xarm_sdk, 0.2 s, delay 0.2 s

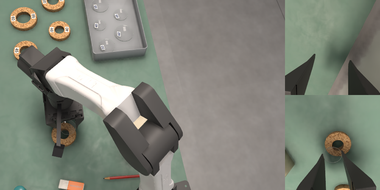R 301 -127 847, 2 -4 -100, 10 99 -4, 39. L 397 292 904, -3 -4 -100, -5 100 -4, 75. Camera 15 -126 1705, 35 -23 -91, -28 -95 13
right.set_servo_cartesian([301.1, -127.1, 846.9, -177.6, 1.3, 174.5])
right.set_gripper_position(446)
left.set_servo_cartesian([396.8, 291.8, 904.1, -177.7, -1.6, -177.2])
left.set_gripper_position(850)

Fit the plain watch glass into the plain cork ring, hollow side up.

right.set_servo_cartesian([295.1, -111.5, 849.7, -178.0, 1.3, 175.2])
right.set_gripper_position(438)
left.set_servo_cartesian([396.8, 291.7, 904.1, -177.7, -1.6, -177.2])
